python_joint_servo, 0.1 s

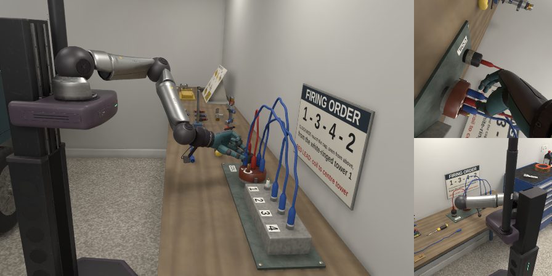R joints -52 96 -55 108 6 -78 -14, 627 70 912, 89 -25 -37, 28 96 3, 26, tips 15 27 124, 23 68 125, 6 68 125, -10 40 62, -22 39 57. Torso joints 797. Base. Camera 525 -989 1329, -3 95 -32, 100 5 5
arm.servo_j([-0.915, 1.668, -0.968, 1.879, 0.108, -1.355, -0.237])
arm.gripper.move(0.026)
arm.move_thumb(0.015, 0.027, 0.124)
arm.move_index(0.023, 0.068, 0.125)
arm.move_middle(0.006, 0.068, 0.125)
arm.move_ring(-0.010, 0.040, 0.062)
arm.move_little(-0.022, 0.039, 0.057)
torso.move(0.797)
base.move(0.000, 0.000, 0.000)

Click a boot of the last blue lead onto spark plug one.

arm.gripper.move(0.025)
arm.move_index(0.023, 0.066, 0.125)
arm.move_ring(-0.010, 0.040, 0.064)
arm.move_little(-0.022, 0.039, 0.059)
